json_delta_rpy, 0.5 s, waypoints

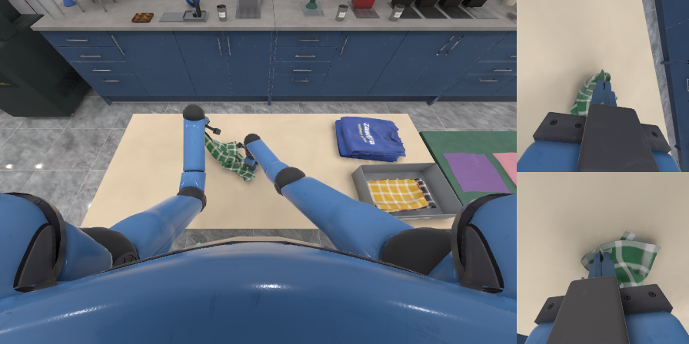R 572 33 15, -4 2 -100, -89 46 5, 4. L 678 285 198, 42 20 -88, 81 -53 27, 2. Base. Head 0 62. Camera 94 0 863, 47 0 -88, 0 -100 0

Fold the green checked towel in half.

{"right": {"position": {"x": -0.5, "y": -0.6, "z": -1.9}, "rotation": {"roll": -0.2, "pitch": 0.2, "yaw": 0.2}, "grip": 0.04}, "left": {"position": {"x": 0.4, "y": 0.1, "z": -0.3}, "rotation": {"roll": 0.2, "pitch": -0.4, "yaw": -0.3}, "grip": 0.00}, "base": {"forward": 0.1, "left": 0.2, "turn_left": 0.0}}
